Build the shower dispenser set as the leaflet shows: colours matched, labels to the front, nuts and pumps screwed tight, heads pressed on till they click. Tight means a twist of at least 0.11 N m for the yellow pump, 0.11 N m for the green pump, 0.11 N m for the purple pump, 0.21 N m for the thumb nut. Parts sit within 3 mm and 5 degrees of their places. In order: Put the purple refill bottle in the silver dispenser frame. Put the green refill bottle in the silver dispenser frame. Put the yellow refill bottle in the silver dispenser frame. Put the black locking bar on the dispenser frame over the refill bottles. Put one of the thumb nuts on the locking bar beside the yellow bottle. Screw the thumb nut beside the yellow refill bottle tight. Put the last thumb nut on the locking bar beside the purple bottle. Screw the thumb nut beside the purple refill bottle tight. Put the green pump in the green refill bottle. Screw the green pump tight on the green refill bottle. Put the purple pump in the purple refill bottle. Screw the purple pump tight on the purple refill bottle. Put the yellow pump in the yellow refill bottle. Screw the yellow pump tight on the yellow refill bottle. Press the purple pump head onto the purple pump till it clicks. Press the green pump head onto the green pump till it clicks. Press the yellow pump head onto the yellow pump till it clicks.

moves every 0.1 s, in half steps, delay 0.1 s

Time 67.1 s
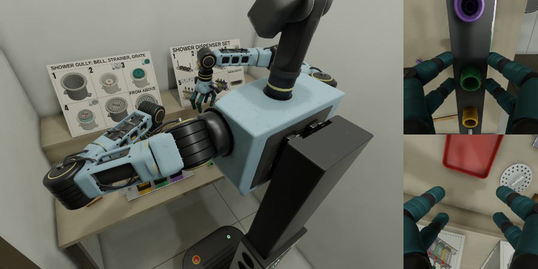C541 R510638460500600500433500426058t519463631i519537631m481537631r481463631e585583471 L466658394500600500549500413034t519524630i519474631m481475631r481525630e436603324

hold
Lt500487496i500524491m500524491r500478492
L503502499t500495499i500510498m500509498r500491498
L503498499t500501500i500499500m500499500r500501500
L503492499t500503500i500497500m500497500r500503500
L503480499t500505500i500495500m500495500r500505500
L503468499
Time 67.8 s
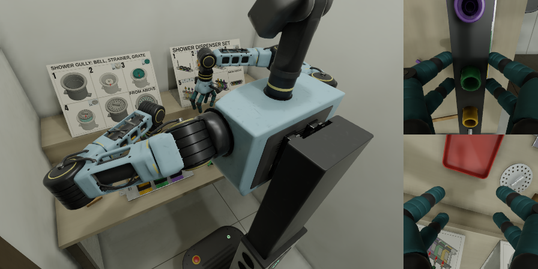C541 R510638460500600500433500426058t519463631i519537631m481537631r481463631e585583471 L466658394500600500549500413037t519526630i519473631m481473631r481526631e436603324

L503470499
L503480499t500502500r500502500
Li500499500m500499500r500502500
L501496498t500502501
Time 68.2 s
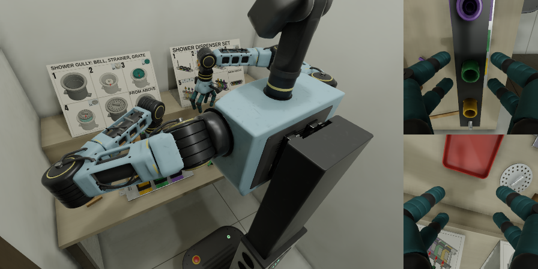C541 R510638460500600500433500426058t519463631i519537631m481537631r481463631e585583471 L466654394500600500549500413045t519530630i519469631m481469631r481530630e435602324

Lt500501501
hold
Lt500495500i500505500m500505500r500496500
L503498499
L503496499t500495500
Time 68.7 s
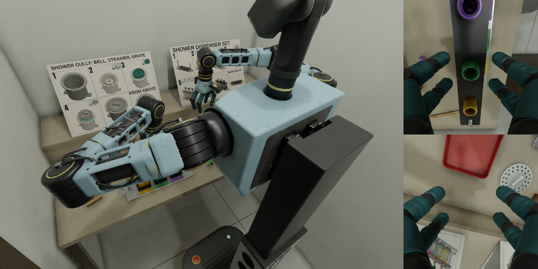C541 R510638460500600500433500426058t519463631i519537631m481537631r481463631e585583471 L466654394500600500549500413046t519531631i519469631m481469631r481531630e435602324

L499486504502504501500t500498500i500503500m500503500r500497500
L492476510502510501500t500492498i500512497m500512497r500488498
L472466528502530501500t500497499i500505499m500505499r500496499
L450462551501554498500t500501501i500499501m500499501r500500501
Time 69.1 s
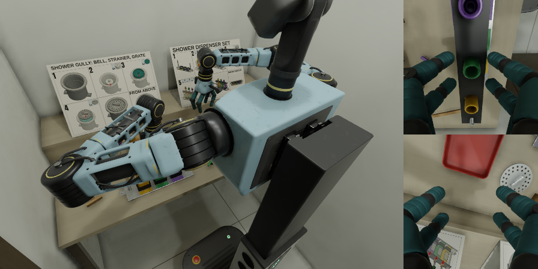C541 R510638460500600500433500426058t519463631i519537631m481537631r481463631e585583471 L465652395500600500547500412034t519525631i519475631m481475631r481526630e435602325

L421470579501582496500t500504501
L400482600500606494500i500495501m500495501
L386494614500620494500
L377500621500628494500i500499500r500501500
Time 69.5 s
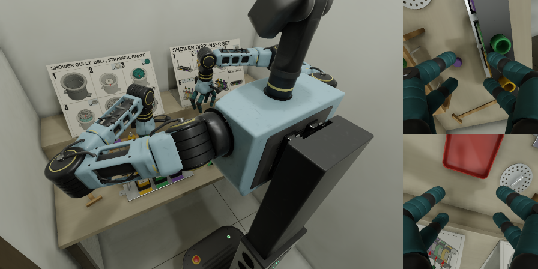C541 R510638460500600500433500426058t519463631i519537631m481537631r481463631e585583471 L458648403502600500520500402034t519526631i519476631m481476631r481525631e434602332

L376506623500630494500e508490630
L378510622499630493500e517478640
L387518612498622495500
L400524600497606497500
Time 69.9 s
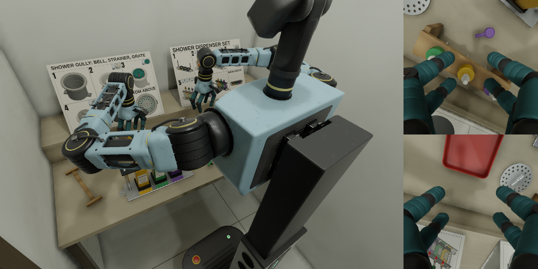C541 R509638460500600500433500426058t519463631i519537631m481537631r481463631e585583471 L437649424507600496447500415036t519526631i519474631m481474631r481526631e435601350

L425526574496580499500
L451524547496554500500
L475516525497530501500
hold
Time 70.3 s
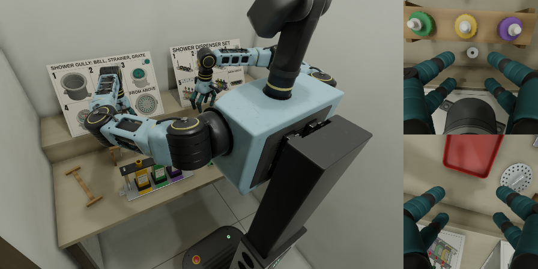C541 R509638460500600500433500426058t519463631i519537631m481537631r481463631e585583471 L424653438508599490414502449036t519526631i519474631m481474631r481526631e442597369

hold
hold
L501500498
hold
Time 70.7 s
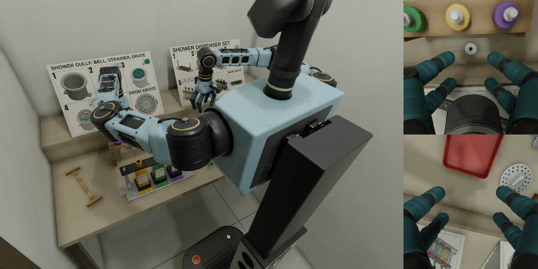C541 R510638460500600500433500426058t519463631i519537631m481537631r481463631e585583471 L422654439507599489411501455036t519526631i519474631m481474631r481526631e443597373

hold
L503508497499500502500
L504520495497500501500
L507542494
L507560492
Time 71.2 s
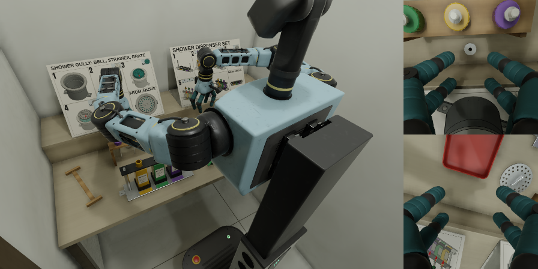C541 R510638460500600500433500426058t519463631i519537631m481537631r481463631e585583471 L422656439506599488411500455036t519526631i519474631m481474631r481526631e444597373

L506572490
L507578488
L508580486
L510582487
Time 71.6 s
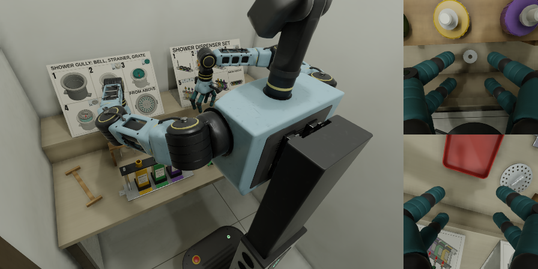C541 R510638460500600500433500426058t519463631i519537631m481537631r481463631e585583471 L423667438506599487411500455036t519526631i519474631m481474631r481526631e445601373

L509582488
L507578488
L507566488
L506552490
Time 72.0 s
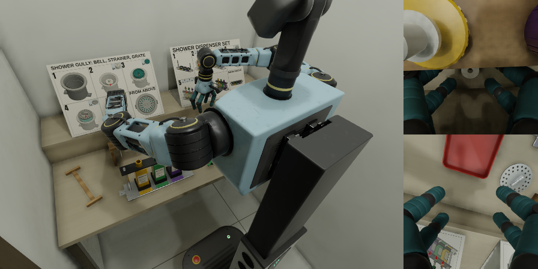C541 R510638460500600500433500426058t519463631i519537631m481537631r481463631e585583471 L424680436507599487411500455036t519526631i519474631m481474631r481526631e448606374

L506536491501502503500
L504522495
L503512497
L503508497
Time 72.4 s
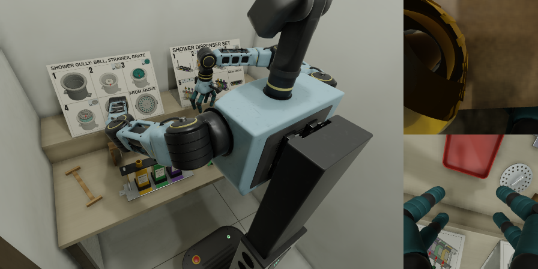C541 R510638460500600500433500426058t519463631i519537631m481537631r481463631e585583471 L424685436506599487411500455036t519526631i519474631m481474631r481526631e450609374

hold
hold
hold
hold
hold
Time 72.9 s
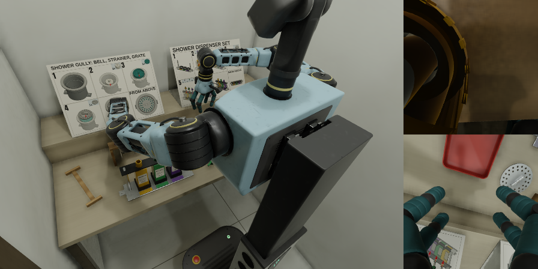C541 R510638460500600500433500426058t519463631i519537631m481537631r481463631e585583471 L424687436505599488410499456036t519526631i519474631m481474631r481526631e450610375

hold
L504496495
hold
hold
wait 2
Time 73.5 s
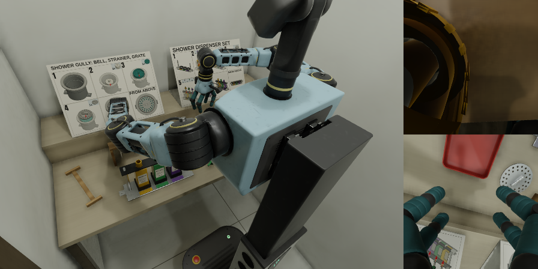C541 R510638460500600500433500426058t519463631i519537631m481537631r481463631e585583471 L424686435505599488410499456036t519526631i519474631m481474631r481526631e450610374

Lt500496500i500505500m500505500r500495500
L503498499499500497500
Lt500496500i500505500r500495500
Lt500496500i500505500m500504500r500495500
L503498497t500496500i500505500m500504500r500495500
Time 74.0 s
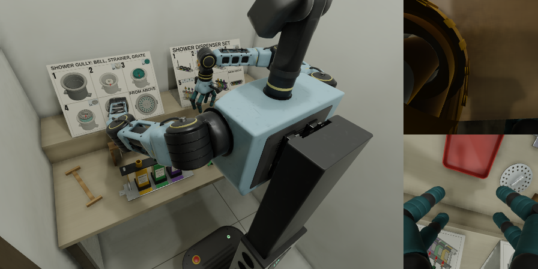C541 R510638460500600500433500426058t519463631i519537631m481537631r481463631e585583471 L424686436506599487410500455027t519522631i519479631m481478631r481521631e450610375

Lt500496500i500505500m500504500r500495500
Lt500496500i500505500m500499500r500500499
Lt500496500i500505500m500499500r500500499
Lt500496500i500505500
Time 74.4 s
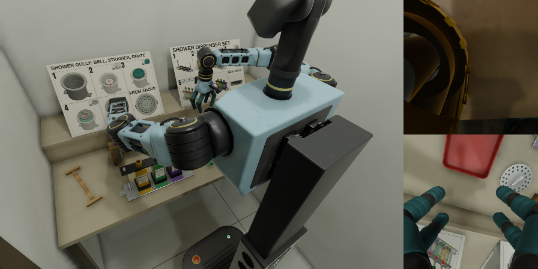C541 R510638460500600500433500426058t519463631i519537631m481537631r481463631e585583471 L424686436507599487410500456017t519517631i519484631m481479631r481520631e451609375

Lt500496500i500505500
Lt500496500
Lt500496500r500500501
Lt500499499i500504498m500505498r500496499
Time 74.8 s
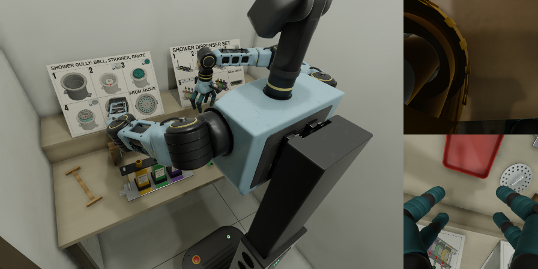C541 R510638460500600500433500426058t519463631i519537631m481537631r481463631e585583471 L424686435507599487410500456007t519513631i519489631m481478631r481521631e451610375

L503496497t500497498i500508496m500510497r500491497
L501486498t500495497i500512494m500514495r500486495
L498474499m500513496
L497450503i500506498r500488496
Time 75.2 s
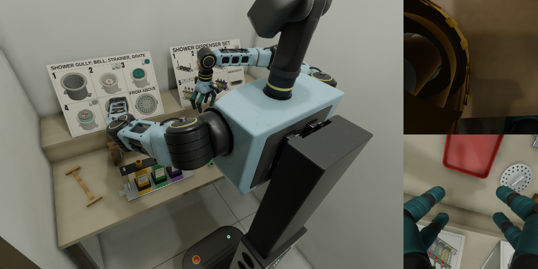C541 R510638460500600500433500426058t519463631i519537631m481537631r481463631e585583471 L424686436507599487410500456000t519510629i519495628m481480630r481519631e450609375

L495426507
L496404511
L495392513e480452501
L496386511500498500500
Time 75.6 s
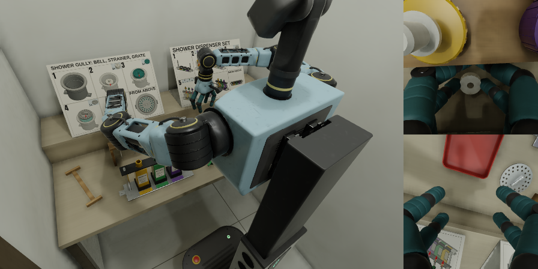C541 R510638460500600499433500426058t519463631i519537631m481537631r481463631e585583471 L423677437506599487410500455000t519509629i519497628m481481630r481519631e448606373

L498384506
L506388491500494500500
L512394475500490500500
L521408459500486500500
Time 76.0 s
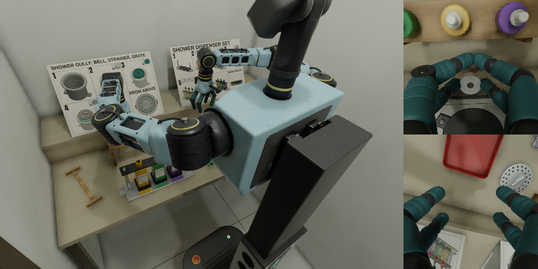C541 R510638460500600499433500426058t519463631i519537631m481537631r481463631e585583471 L423658438506599488411500454000t519509629i519497628m481481630r481519631e444599372

L523420447501482498500
L524440451499484497500
L518456460499488497500
L512474475498492499500
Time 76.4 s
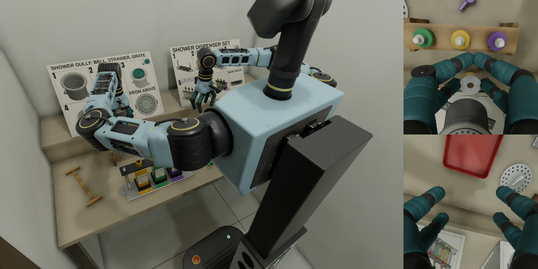C541 R510638460500600500433500426058t519463631i519537631m481537631r481463631e585583471 L426646431507599489415500447000t519509629i519497628m481481630r481519631e438597363

hold
hold
hold
hold
hold
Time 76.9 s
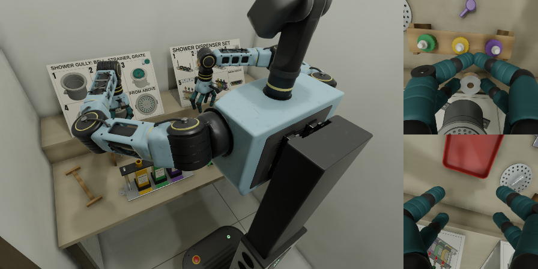C541 R510638460500600500433500426058t519463631i519537631m481537631r481463631e585583471 L426643429508599488417500445000t519509629i519497628m481481630r481519631e437596360

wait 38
B494500503
B482501510
B467502519
B454503526
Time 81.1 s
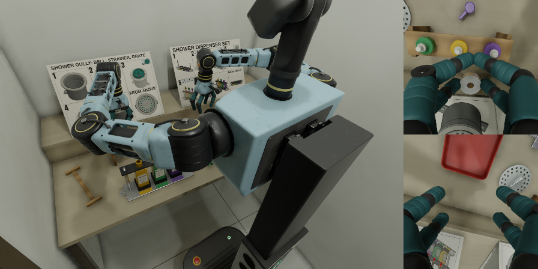C541 R509638459501600499434500425058t519463631i519537631m481537631r481463631e586583469 L426644428508599488417500444000t519509629i519497628m481481630r481519631e438596356

B444503530
B440503533
B441503533
L501502507 B446502530
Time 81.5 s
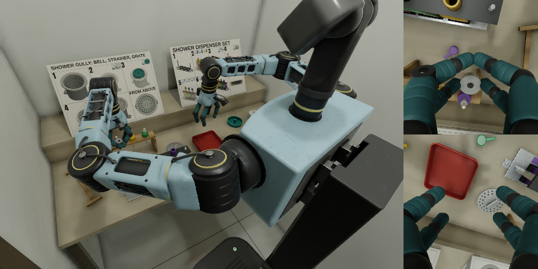C541 R513638437500600500440500420058t519463631i519537631m481537631r481463631e588583452 L433643399508599489422500438000t519509629i519497628m481481630r481519631e450596327

B455502525
B468502518
B483501510
hold
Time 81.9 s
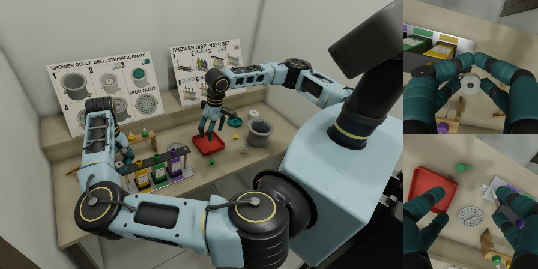C541 R518638413500600500447500415058t519463631i519537631m481537631r481463631e590583438 L442643369509599490427500431000t519509629i519497628m481481630r481519631e463596304

hold
hold
hold
hold
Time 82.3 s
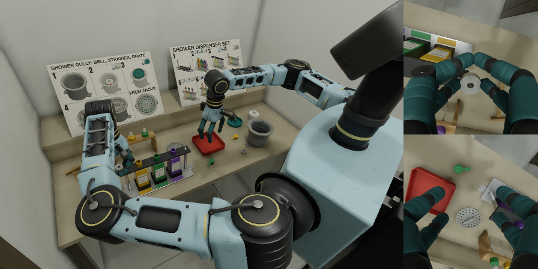C541 R518638414501600499447500415058t519463631i519537631m481537631r481463631e591583437 L441644368510599490428500431000t519509629i519497628m481481630r481519631e465596302

hold
hold
hold
hold
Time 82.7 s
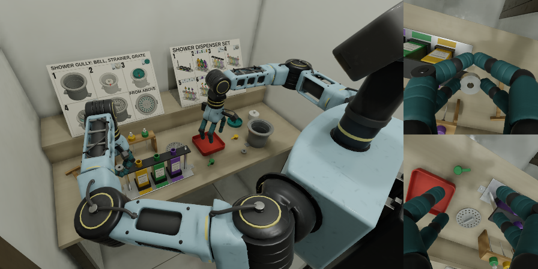C541 R519638412500600500447500415058t519463631i519537631m481537631r481463631e591583437 L442643367509599490428500431000t519509629i519497628m481481630r481519631e464596301

hold
hold
hold
hold
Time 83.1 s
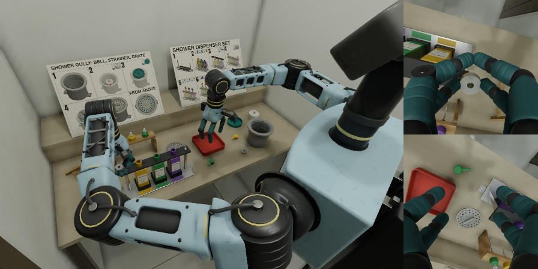C541 R518638413500600500447500415058t519463631i519537631m481537631r481463631e591583437 L442644368510599490428500431000t519509629i519497628m481481630r481519631e464596301

hold
hold
hold
hold
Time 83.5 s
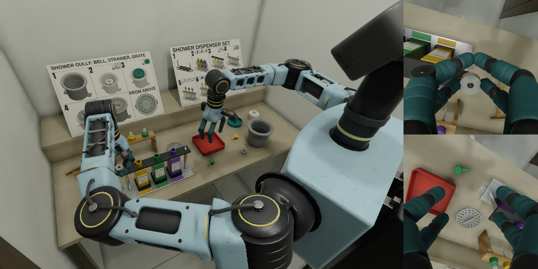C541 R518638413500600500447500415058t519463631i519537631m481537631r481463631e591583437 L442644367510599490428500431000t519509629i519497628m481481630r481519631e464596302

hold
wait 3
L503502510500490500500
L504508523500480500500
L505516536500470500500
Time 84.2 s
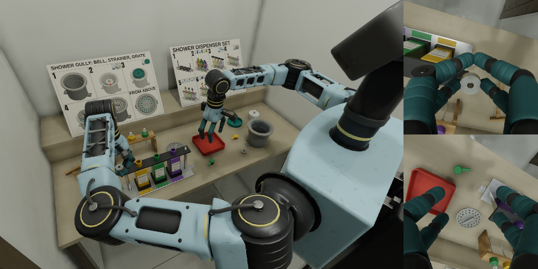C541 R518638413500600500447500415058t519463631i519537631m481537631r481463631e591583437 L442644368510599490429500429000t519509629i519497628m481481630r481519631e464597302

L504524545500462500500
L505526541500464500500
L505524532502472501500
L505516519501482503500
